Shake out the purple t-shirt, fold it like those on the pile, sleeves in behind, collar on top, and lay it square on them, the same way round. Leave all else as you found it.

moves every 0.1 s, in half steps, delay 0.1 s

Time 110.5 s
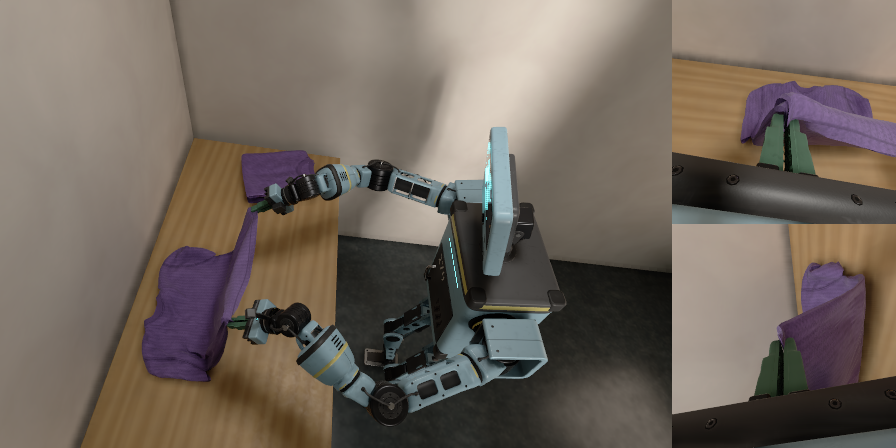C553 R472773459420559492558581506003e581755501 L468773357420559514518500598004e573755302

R552552495501498494500 L552552492499500496500
R552552495501500494500 L552552492499500496500
R553552494 L553552494499500496500e526520466
R553554494499500496500 L555554493499500496500
R552554495499500496500 L553552494499500496500
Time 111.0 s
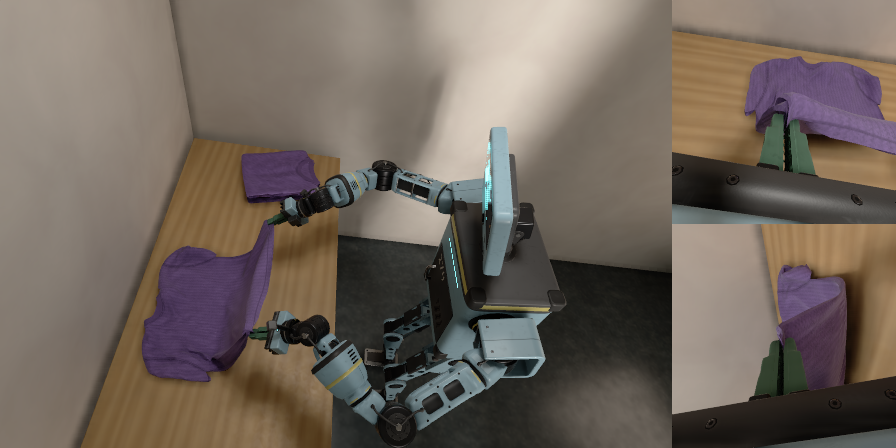C553 R486787457422562492561579507003e588763509 L483787355423562514517500598004e580762292

R552552495501500494500 L553552494499500496500
R551552493501500494500 L552552495499500496500
R552552495499500496500 L551552493499498496500
R552554495499500496500 L552552495499498496500
R552552495501500494500 L553552494499500496500
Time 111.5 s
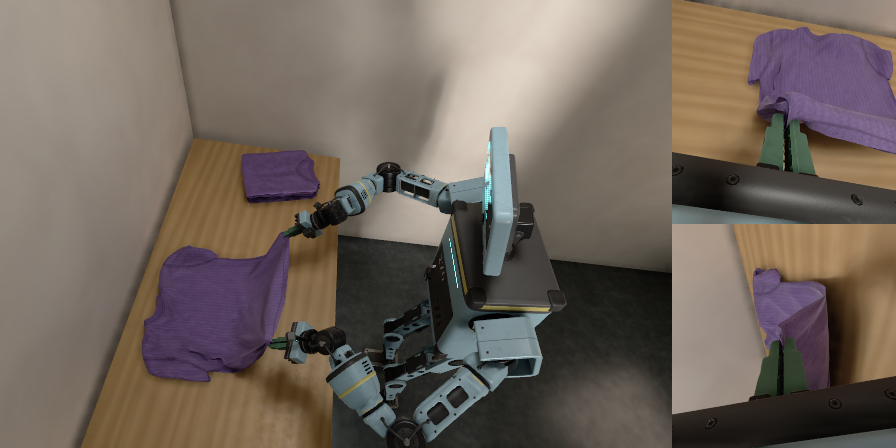C553 R501802455424565492565576507003e596770514 L498802353425565513517500599004e588769285

R552554492e523516513 L553554494499500496500e527514480
R552554495499500496500 L551552493498500497500
R552554495499500496500 L551552493498500497500
R551556493501500494500 L552556495498500494500
R551556493501500494500 L552556495
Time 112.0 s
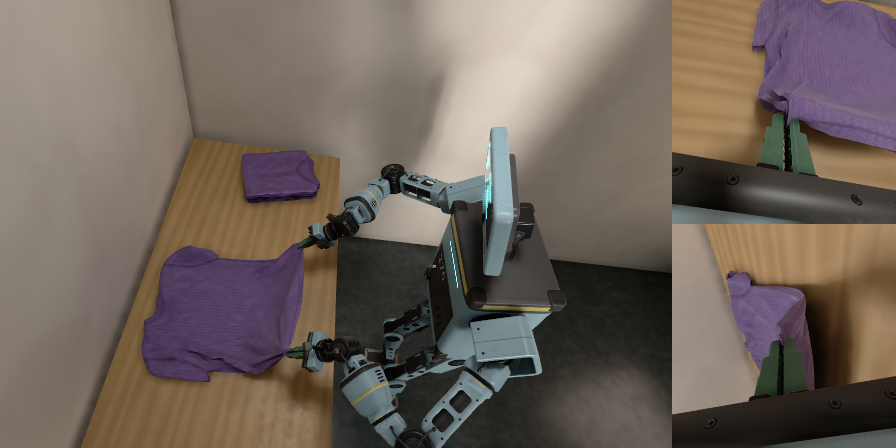C553 R515817454427568492567573507003e603776518 L512816352427568513517500599004e595774280

R549552494499500496500 L551554493499500496500
R552552495499500496500 L553552494499500496500
R553552494501500494500 L553550494499500496500
R554550495 L556548494499500496500e526512488
R555546497502500496500 L556546494499500496500e524510489
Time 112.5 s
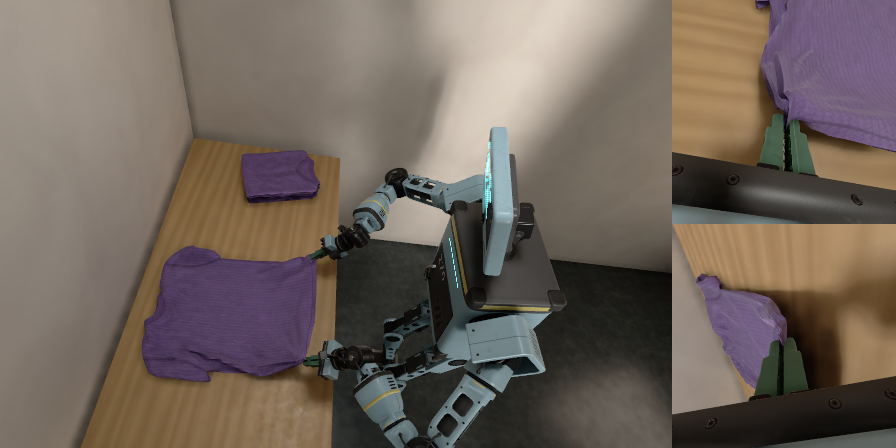C553 R530832452430571492571570507003e610782519 L527831350431571512517500598004e603780277

R559542495501500494500 L559542495499500496500e527512490
R561538494498500494500 L562538495499500496500e527512490
R552530495499500496500 L553530496499498496500
R538522499 L537520497
R519510500 L518510498499500498500
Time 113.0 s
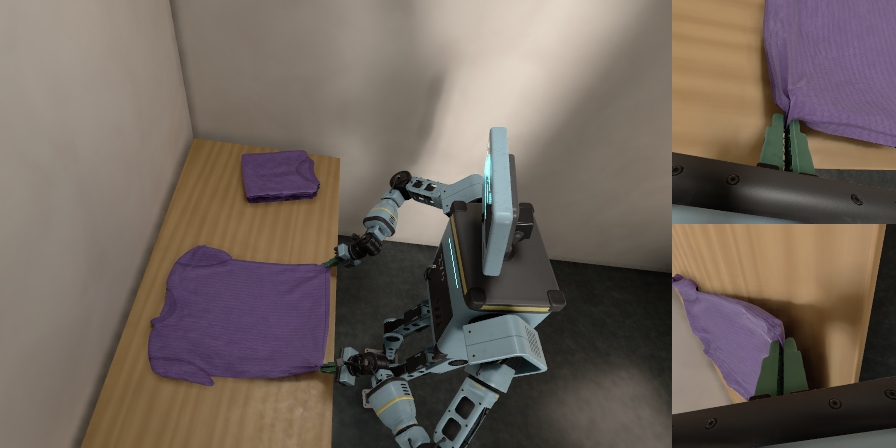C553 R546843451433574493574567508003e617787521 L543843349433574512517500599004e610783274

hold
hold
hold
hold
hold
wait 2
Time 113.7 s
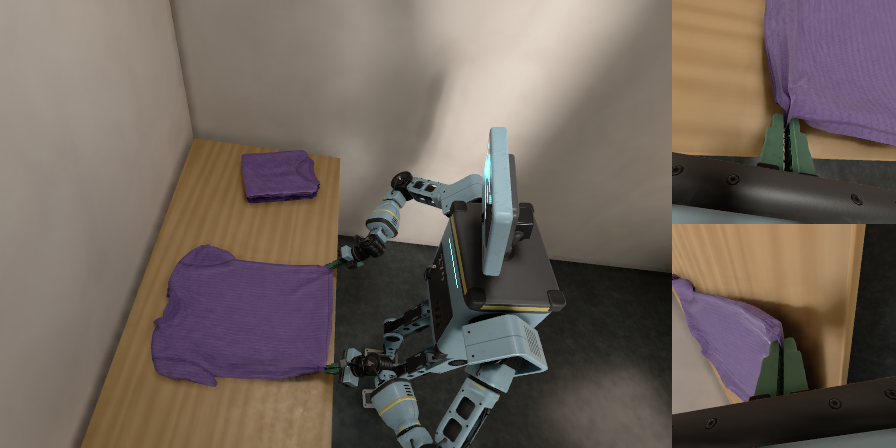C553 R548844451433574493574567508003e619787521 L545844349434574511517500599004e612783273

R509504499 L508504497
R518510498 L519510497
R529516497 L530516495
R538520496 L539518494
R543520496 L542518494
